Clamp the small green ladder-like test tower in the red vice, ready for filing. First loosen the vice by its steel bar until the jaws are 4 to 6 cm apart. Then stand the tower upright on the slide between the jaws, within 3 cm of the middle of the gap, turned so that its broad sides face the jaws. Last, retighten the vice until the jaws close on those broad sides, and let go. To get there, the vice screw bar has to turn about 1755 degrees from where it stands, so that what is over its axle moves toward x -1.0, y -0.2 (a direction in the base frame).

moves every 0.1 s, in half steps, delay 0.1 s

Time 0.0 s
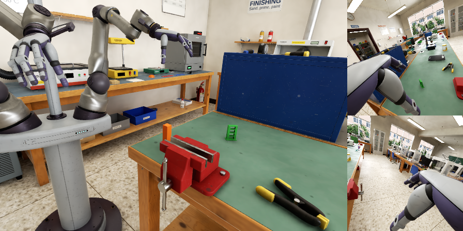C520 R424525371539590478508473404105t516488636i528615637m505616638r482616634 L507512462528589464405532505106t517512636i528385637m505384638r482384634

hold
Rt508504502i500504499m500501500
Rt541529501i502517492m500512499r500505499
Rt564562486i503527485m500527494r498516494
Rt556590463i504538471m500542482r497530486
Rt513597448i503527477m500540477r497530483
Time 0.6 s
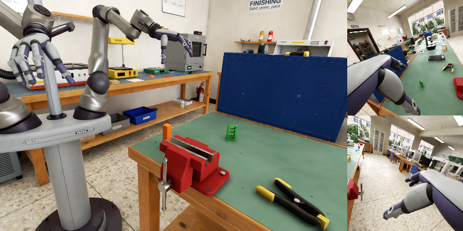C520 R424525371539590479508473404100t555512637i530630631m505628637r482621632 L507512462528589464405532505106t517512636i528385637m505384638r482384634

Rt486569459m500524483r497528478
Rt479537477i501506493m500511490r499512490
Rt492511491i500499500m500502498
Rt496504498i498484512m500491507r501495505
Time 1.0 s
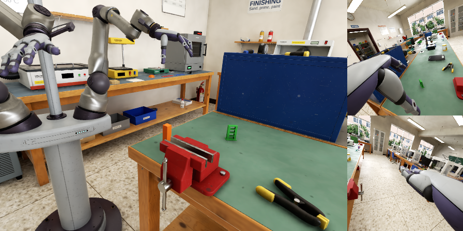C520 R425525371539590479508474404037t570608585i533657608m505666615r478656611 L507512462528589464405532505106t517512636i528385637m505384638r482384634

Rt501498502i496460521m500468518r502480513
Rt502495505i495453515m500451518r504459517
Rt502496504i496459506m500452510r505452511
Rt504497501i498475500m500468503r504460503
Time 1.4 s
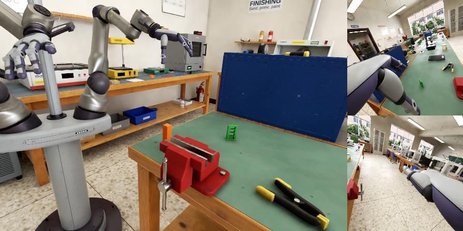C520 R424525371539590479508474404004t568609585i529623626m506638631r480636624 L507512462528589464405532505106t517512636i528385637m505384638r482384634

Rm500484500
Rt502498501m500492499
hold
Lm500501500
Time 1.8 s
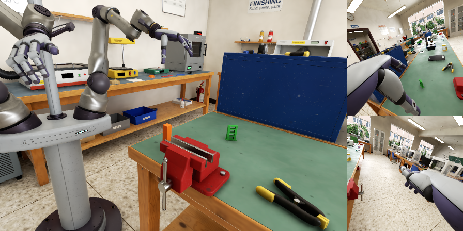C520 R424525371539590479508474404000t571606586i527598626m506605634r484597627 L507512462528589464405532505106t517512636i528385637m506384638r482384634

Rm500499500 Lm500519500r501510502
Lm500542495r504541499
Lm500565476r506569479
Li500501500m500560461r505570459
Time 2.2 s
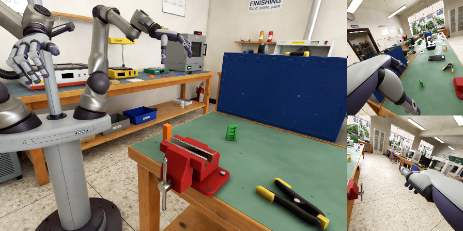C520 R425525371539590479508473404000t571605588i527598626m505603633r484597627 L507512462528589464405532505102t517512636i528385637m505403638r484397636

Lm500538466r503544463
hold
Lr500505490
Lr500503491
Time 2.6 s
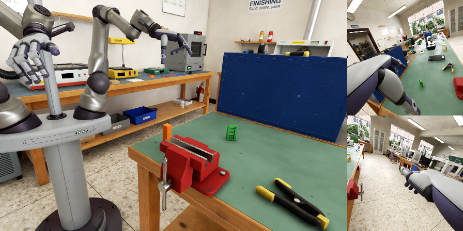C520 R424525371539590479508473404000t571605588i527598626m505603633r484597627 L507512462528589464405532505071t517512636i528386637m505462600r489466597

R510510493511498499500
R527526482526498498500
R539538476532496497500
R541540475535494494500
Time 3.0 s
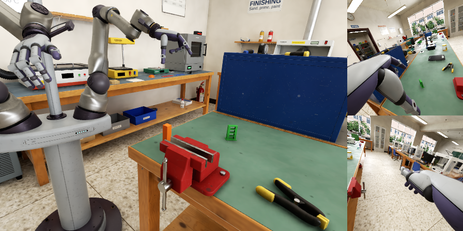C520 R427528369540591487509483402000t571605588i527598626m506603633r484597627 L507512462528589464405532505071t517512636i528386637m505463599r489469589

R541540475534494492500
R541542475533494490500
R543546474534492487500
R543546474533492486500
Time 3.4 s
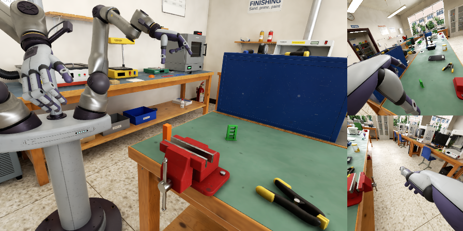C520 R437537364545588513513508401000t571605588i527598626m505603633r484597627 L507512462528589464405532505071t517512636i528386637m505463599r489469589

R545546473531494482500
R545548473530494480500
R546550472527494478500
R547550474525496474500
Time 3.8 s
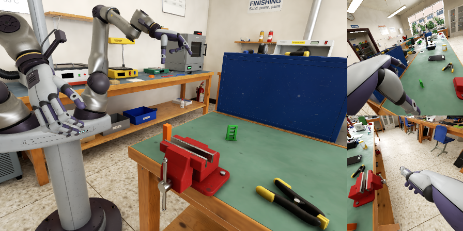C520 R447547359555575536521529407000t571605588i527598626m505603633r484597627 L507512462528589464405532505071t517512636i528386637m506463599r489469589

R548554476524496472500
R550556475521498471500
R553556476520502468500
R554560482517502467500
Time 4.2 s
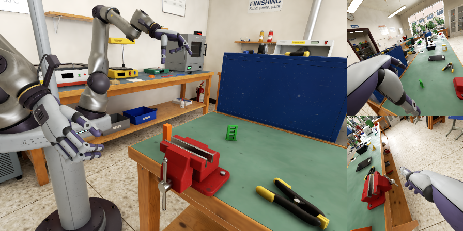C520 R458558354567555550532540414000t571605588i527598626m506603633r484597627 L507512462528589464405532505071t517512636i528386637m505463599r489469589

R553566485512504467500
R552568492507506465500
R554574500504510464500
R552578510501512466500
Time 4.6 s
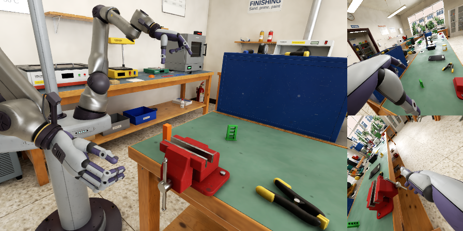C520 R470571351580531552540538417000t571605588i527598626m505603633r484597627 L507512462528589464405532505071t517512636i528386637m506463599r489469589

R539564511499510476500
R517528507499506489500
hold
hold
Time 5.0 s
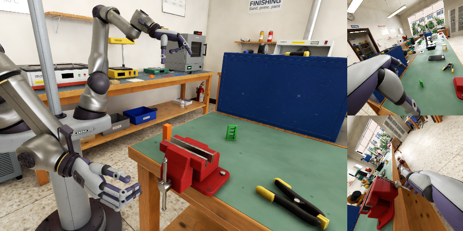C520 R478582351587516546540530414000t571605588i527598626m506603633r484597627 L507512462528589464405532505071t517512636i528386637m506463599r489469589

hold
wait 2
R501498502
hold
hold
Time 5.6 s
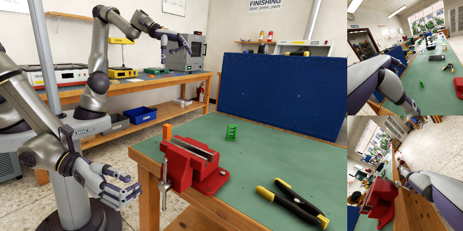C520 R478582352587516546540530413000t571605588i527598626m506603633r484597627 L507512462528589464405532505071t517512636i528386637m506463599r489469589

R504500503
R515500517
R526498534
R527500545
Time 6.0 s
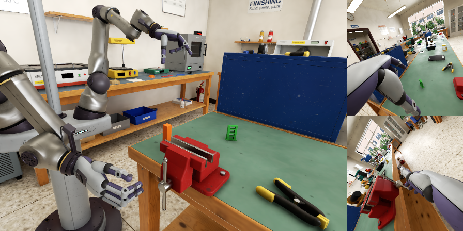C520 R480582353587516546540530414000t571605588i527598626m506603633r484597627 L507512462528589464405532505071t517512636i528386637m506463599r489469589

R523506546
R521512532
R523520515
R535538489
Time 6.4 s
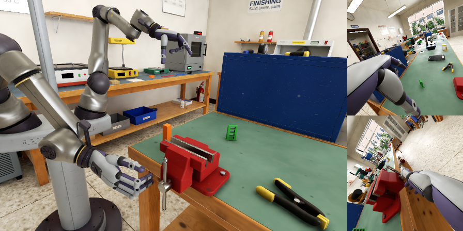C520 R485583362587516546540530413000t571605588i527598626m505603633r484597627 L507512462528589464405532505071t517512636i528386637m506463599r489469589

R546554463
R562542442
R575514431
R574472429
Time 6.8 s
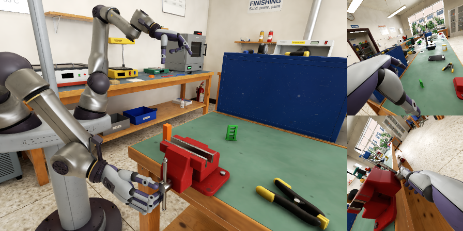C520 R495592356587516547540531414000t571605588i527593626m505600633r484597627 L507512462528589464405532505071t517512636i528386637m506463599r489469589

R573434436i501512501
R548400458i501512501 L500500500
R517386480i501509500
R483390511
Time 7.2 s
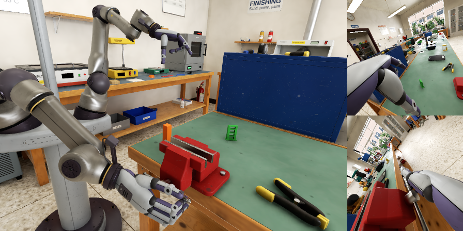C520 R508582343587516547540532414000t571605588i527599626m505602633r484597627 L507512462528589464405532505071t517512636i528386637m505463599r489469589

R456406538 L500500500
R433444558i500498500
R421478569i499494500
R418522568i499495500r501488500
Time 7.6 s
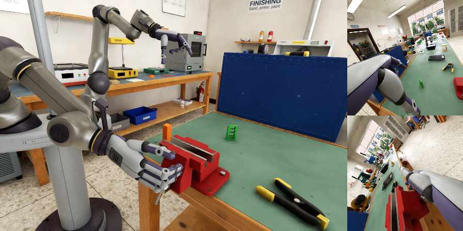C520 R501562350587515546540530414000t571605588i528604626m505603633r483607627 L507512462528589464405532505071t517512636i528386637m506463599r489469589

R426562562i500496500r501486500
R452598542r501484499
R479616520r501489499
R511614490i500499500
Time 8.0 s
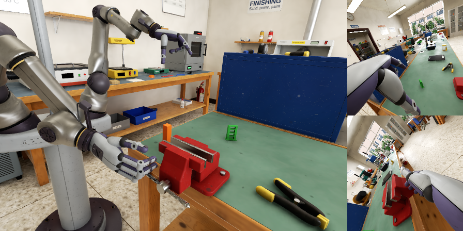C520 R487571362588516546540528413000t571605588i527599626m506603633r484595627 L507512462528589464405532505071t517512636i528386637m506463599r489469589

R538602465r500499500
R561570442r500503501
R576542433m500506501r499506501
R580490428m500507501r499506501
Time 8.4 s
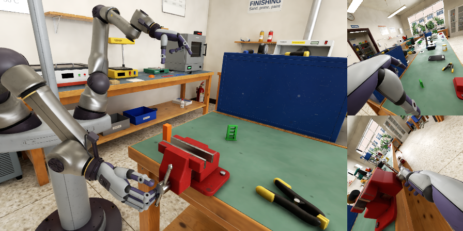C520 R493590355587517546540529413000t571605588i527595625m506597632r485590626 L507512462528589464405532505071t517512636i528386637m505463599r489469589

R575448435i501512502m500502500
R553408453i501513502r500502500
R524392477i501510501m500499500r500501500
R488394508
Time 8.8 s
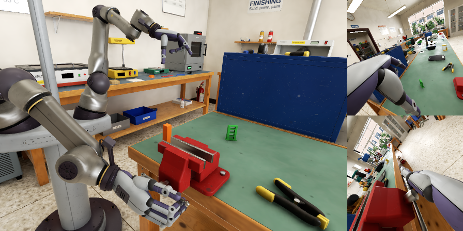C520 R507582342587516547540531414000t571605588i527599626m506604633r484595627 L507512462528589464405532505071t517512636i528386637m506463599r489469589

R460406531
R438440554i500497499
R422474568i499494499
R417514571i500495500r501489500
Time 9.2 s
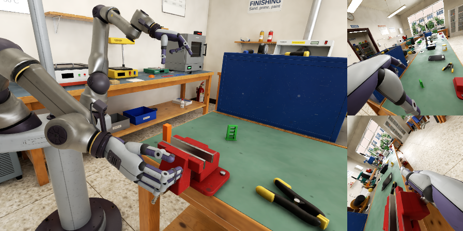C520 R501563348587515546540530414000t571605588i528604626m505603633r483606628 L507512462528589464405532505071t517512636i528386637m505463599r489469589

R422556564i500496500r501486500
R447594547r501484499
R474614524r501488499
R506616495r501493499
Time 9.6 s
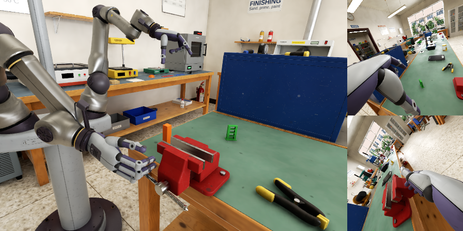C520 R486570360588516546540528413000t571605588i527599626m506603633r484596627 L507512462528589464405532505071t517512636i528386637m505463599r489469589

R527604473r500498500
R522566478r500503500
R510534493r499506501
Rr499506501
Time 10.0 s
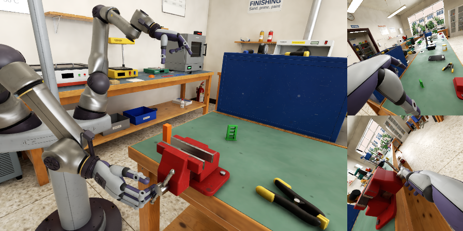C520 R489589357587517546540530413000t571605588i527598626m506602633r485589626 L507512462528589464405532505071t517512636i528386637m506463599r489469589

hold
Rr500503500
hold
R499502498r500501500
hold
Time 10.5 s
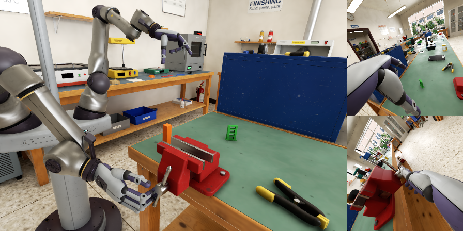C520 R489590357587516546540530414000t571605588i527598626m505603633r484596627 L507512462528589464405532505071t517512636i528386637m505463599r489469589

R499502498
hold
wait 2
R535510467 L533520486504496503500t500499500
R569514436 L568540470508492507500t500497501i500504501
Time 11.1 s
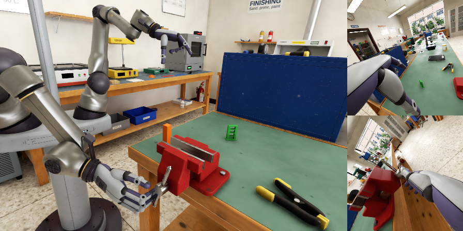C520 R489591357587516546540530413000t571605588i527598626m505602633r484596627 L507512462528589464405532505071t517512636i528386637m506463599r489469589

R582488427m500507501 L583550460508490507500t500495501
R576452437i501510502m500503500 L579544465506490504500t500491502i499508502m500501498r500501499
R557412449i501512502m500501500 L580546464507492501500t500496500i500503500m500500499r500501500
R528390472i501510501 L577544466504492500500t500495500i500505500
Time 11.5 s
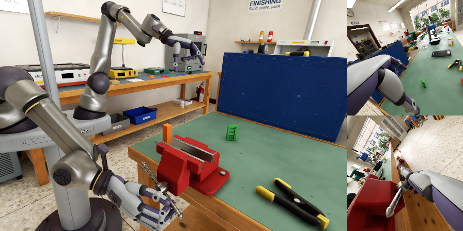C520 R503589344587516546540532414000t571605588i527593625m506603633r484596627 L523522455526592471404527500064t517507637i528390638m505463599r489469588

R496386500 L579546465504492498500m500500501
R465400529 L578546467501492497500t500494500i500506500r500499500
R441432552i500498500 L575546467500492496500
R424470567i500495500 L575548467500492496500t500494500i500506500
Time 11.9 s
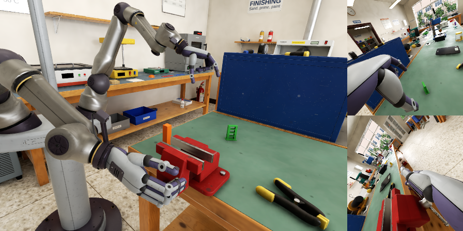C520 R503566343587516546540531414000t571605588i528605626m506603633r484597627 L540532447527593475404527496055t517502637i527396638m505464599r489470588

R417508571i500495500m500499500r501490500 L571554468499494494500t500491500i499510500
R422550567i500496500r501486500 L566562471499494494500t500493500i500507500m500501498r500501498
R443590551r501484500 L561572474500494496500t501482500i499517500m500502495r500502495
R467612528r501486499 L551574477500496496500t500499500i500501500m500499500r500500501
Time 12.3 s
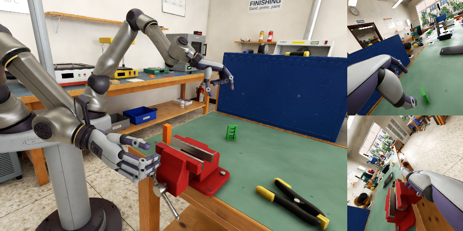C520 R488565356588515546540528413000t571605588i527600626m505603633r483604627 L556545440531592477405530491041t517492637i526406638m505464599r489469588

R499616498r501491499 L545582482500496500500t500498500i500503500m500499501r500499502
R528608472r500496499 L535580485t499504500i500497500m500499503r500499503
R555582450r500501500 L520550490501498502500
R571554437r499506501 L507516496
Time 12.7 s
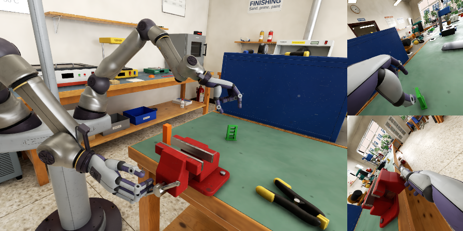C520 R487586357588516546540529413000t571605588i527599626m505598633r485588626 L565562436532592478405530488034t517488637i526410639m505464598r489469588

R579508431m500507501r499507501
R578466432
R561420444499500498500i501513501m500501500
R534396465i501510500
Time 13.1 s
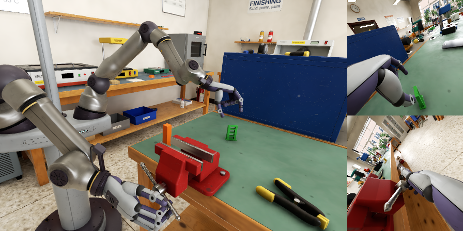C520 R502589343587516546540531414000t571605588i527592626m506603633r484595627 L566564436532592479405530488035t516488637i526410639m505464599r489469588

R498392496i501506500m500499500r500501500
R470402524
R445428550i500499500
R427464564i500496500
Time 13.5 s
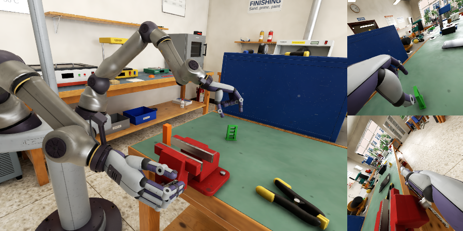C520 R503566341587516546540531414000t571605588i528605626m505603633r484596627 L566564435532592479405530488035t516488637i526410639m506464599r489469588

R419502570i500495500r501492500
R420544567i500496500r501487500
R438584554i500497500r501485500
R461610533r501484499
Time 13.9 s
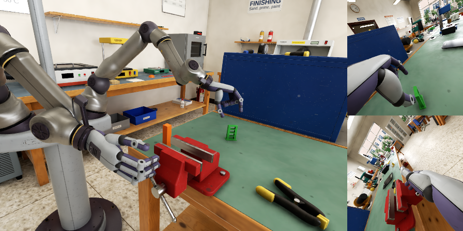C520 R487564355588515545540528413000t571605588i527600626m505603633r483605627 L566564435532592479405530488035t516488637i526410639m505464599r489469588

R496618504504498504500r501490499
R525610478
R552588451r500501500 L500500500
R569562436m500504500r500505501
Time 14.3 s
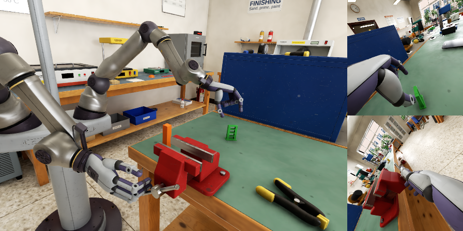C520 R485585356587516546540529413000t571605588i527599626m506599633r485588626 L566564436532592479405530488035t516488637i526410639m506464599r489469588

R578520432m500508501r499507501
R578474432i501508501m500504500
R565428442i501513502m500501500r500504500
R539400462497502499500i501512501m500499500
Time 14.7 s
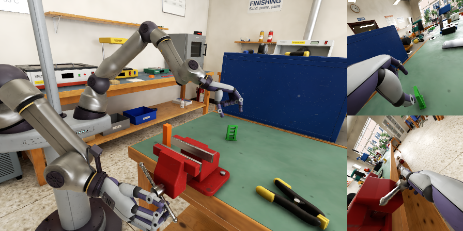C520 R500590342587516546540531414000t571605588i526591625m505604633r484594627 L566564436532592479405530488035t516488637i526410639m506464599r489469588

R505392493497502499500
R481402516 L500500500
R480442514i500499500
Ri500497500
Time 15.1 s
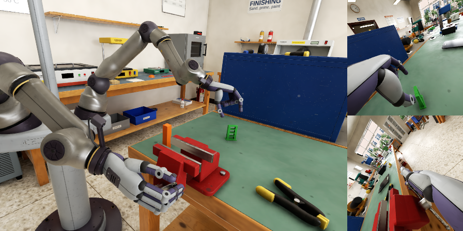C520 R503568340588516546540530413000t571605588i528604626m505603633r484596627 L566564436532592479405530488035t516488637i526410639m505464599r489469588

R500504500i500496500
Ri500495500
L500504500
Ri500495499 L505524497
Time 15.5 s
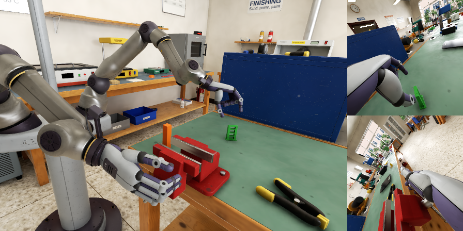C520 R502565340587516546540530413000t571605588i527602626m506603633r484597627 L566564436532592479405530488035t516488637i526410639m506464599r489469588

Ri500495499 L509546495
L511556495t501496499i500504499m500500498r500500498
R498502501i500496500 L509554495t500499500i500501500m500500499r500500499
Ri500496500 L507544496t500497500i500503500
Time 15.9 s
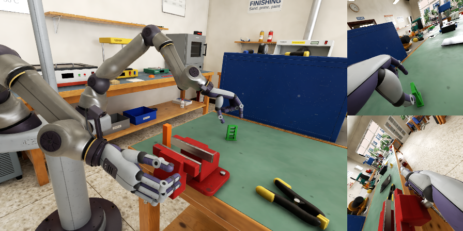C520 R502565340587516546540530413000t571605588i527599625m505603633r484597627 L568572435532592479405530488034t517488637i526411639m506464599r489469588

L504530498t499500500i500501500m500500501r500500501
L502528499t500499500i500500499
Ri500498500 L500524500i500499500
L500516500
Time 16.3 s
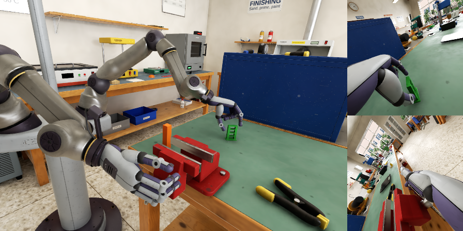C520 R502566340587516546540530413000t571605588i527597625m506603633r484597627 L569580434532592479405530488031t516486637i526413638m505464598r489469588

hold
Ri500498501
Ri500499501 Lt500498500i500503500
Lt500495500i500505500
Li500505500
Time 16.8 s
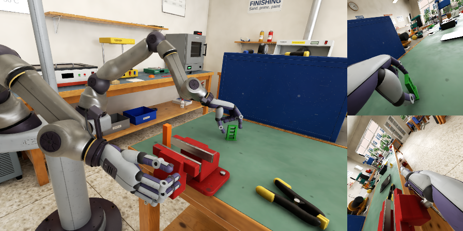C520 R502566340587516546540530413000t571605588i527597626m506603633r484597627 L569582434532592479405530488030t517485637i526413638m505464599r489469588

Lt500496500i500505500
Lt500496500i500506500
Ri500499499 Lt500496500i500506500
Lt500496500i500506500
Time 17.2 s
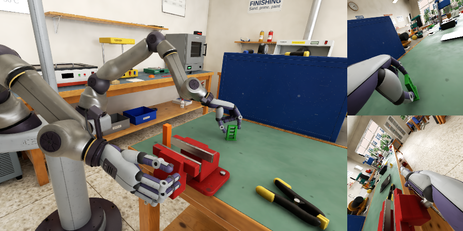C520 R502566340587516546540530413000t571605588i527597626m505603633r484597627 L569582434532592479405530488021t517480637i525420638m506464599r489469588

Lt500495500i500506500
Lt500497499i500504499
Lt500493499i499507498m500501496r500501497
Lt501489498i499511497m500502495r500502495
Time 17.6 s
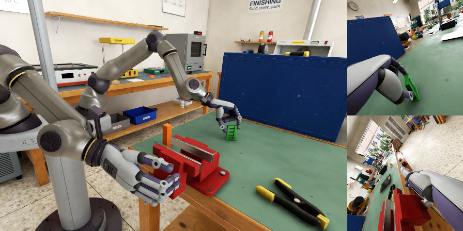C520 R502566340587516546540530414000t571605588i527598626m505603633r484597627 L569582434532592479405530488019t517478637i525423639m505464598r489469588

Ri500499500 Lm500502495
Ri500499500 Lt501488498i499510498m500502495r500501495
Ri500500501 Lm500502495r500501495
Ri500500501 Li499511498m500502495r500501495
Ri500499500 Lm500502495r500501495
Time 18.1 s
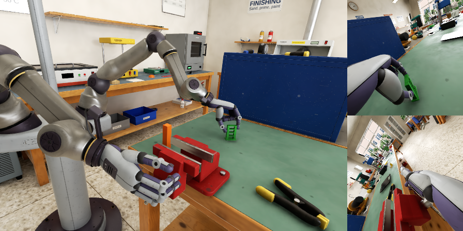C520 R502566340587516546540530414000t571605588i527598626m506603633r484597627 L568582434532592479405530488015t516477637i525424638m505466591r489471581

Ri500500499 Lm500501495r500501495
R502506499 L500496500m500501495r500501495
R514532488 L499474498m500501495r500500495
R523564479 L499448498
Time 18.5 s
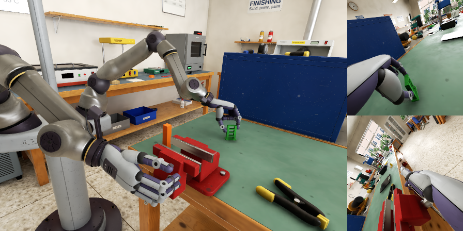C520 R502566340587516546540530413000t571605588i527598626m505603633r484597627 L568582434532592479405530488014t516477637i525424638m506468585r489473575

R513582487 L498428496500508500500t503488498m500500496r500499497
R498584501 L496416497500516500500
R478578518 L495408494501518502500
R463568534 L492406488501518502500m500499498
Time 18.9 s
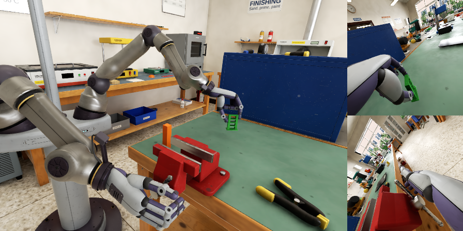C520 R504582338587516546540530414000t571605588i527598625m506603633r484597627 L568568434530592477405530493014t516477637i525425638m506469580r489472571

R450546548 L484420477501518502500
R446528552 L473438464501518502500
R464510531 L460460447500516500500
R488504511 L451480433498516501500
